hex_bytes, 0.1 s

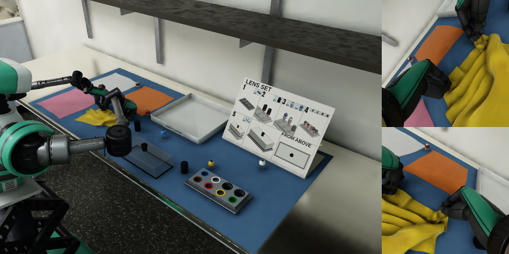R -340 882 1433, -21 96 16, 60 0 80, 0, tips 15 49 124, 23 53 126, 6 48 125, -12 47 122, -28 49 110. L -467 890 1521, 0 100 2, -88 1 -48, 0, tips 16 -39 123, 22 -46 124, 6 -51 126, -13 -47 122, -28 -49 110. Base. Camera 906, 0 55 83, 100 0 0

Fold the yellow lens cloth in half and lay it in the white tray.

80B8027DF800800800FFF8008008008008008008008008008008008008008008007F87FA7E8800800800FFF800800800800800800800800800800800800800800800800800800
